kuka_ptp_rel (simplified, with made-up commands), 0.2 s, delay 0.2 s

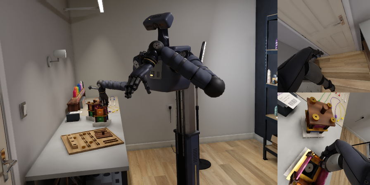R joints -20 48 59 63 21 -86 66, 150 -802 150, 16 22 -96, -54 -80 -27, 0, tips 15 34 125, 21 50 122, 4 49 120, -13 68 122, -28 70 110. L joints 40 63 -13 129 64 -100 40, 457 319 435, 0 0 -100, -100 0 0, 96, tips 15 12 123, 21 -106 124, 4 -106 125, -13 -107 122, -28 -104 102. Torso joints 910. Base. Camera 1071 1307 625, -52 -84 -16, -84 54 -6

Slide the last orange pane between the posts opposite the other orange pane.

R: SET_thumb({thumb_x 0.5, thumb_y 5.0, thumb_z -1.3})
R: SET_middle({middle_x -0.2, middle_y -1.2, middle_z -1.1})
